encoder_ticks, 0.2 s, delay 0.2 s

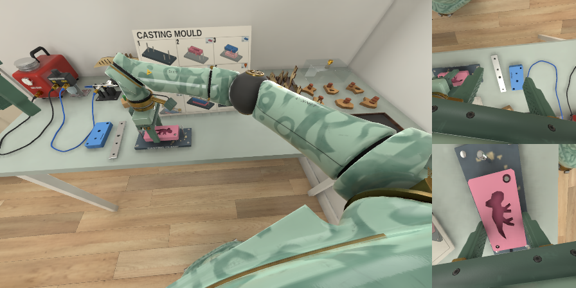R joints 94 2 -79 64 -143 117 -48, 586 9 43, 0 -1 -100, -93 36 0, 55. L joints 123 37 -87 83 154 -135 58, 566 224 250, 0 0 -100, 64 77 0, 65. Torso joints 207. Base. Camera 193 -32 431, 53 -26 -81, -43 -90 0
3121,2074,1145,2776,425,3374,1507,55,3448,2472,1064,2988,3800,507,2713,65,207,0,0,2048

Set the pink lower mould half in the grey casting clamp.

3112,2071,1139,2769,422,3366,1509,45,3449,2472,1064,2988,3801,507,2714,65,207,0,0,2048
